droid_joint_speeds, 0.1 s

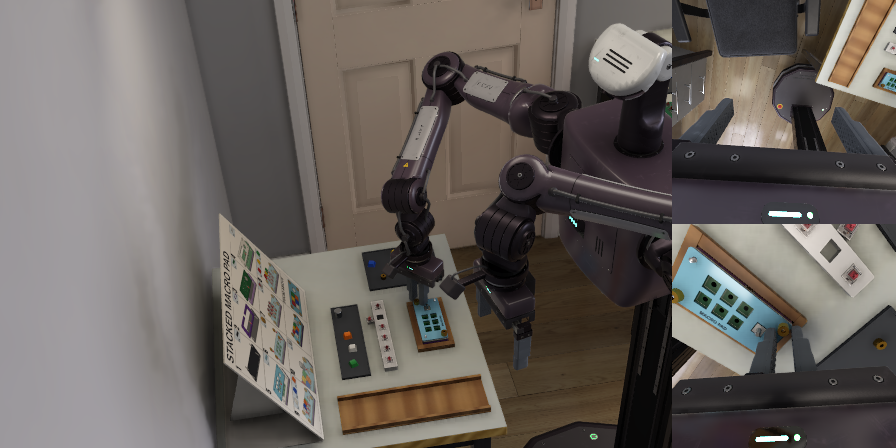R joints 78 74 -109 117 -63 -17 -82, 342 -312 39, 0 0 -100, 54 -84 0, 16. L joints 161 35 -130 112 -80 52 151, 402 192 443, 0 0 -100, 0 -100 0, 110. Torso joints 775. Base. Camera 877 1077 1532, -20 -74 -65, -94 33 -9

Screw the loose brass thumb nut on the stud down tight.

[0.00, 0.00, 0.00, 0.01, 0.00, -0.01, 0.01, 0.94, 0.02, 0.01, 0.01, 0.02, -0.01, 0.00, 0.02, 0.00, 0.000, 0.000, 0.000, 0.00]
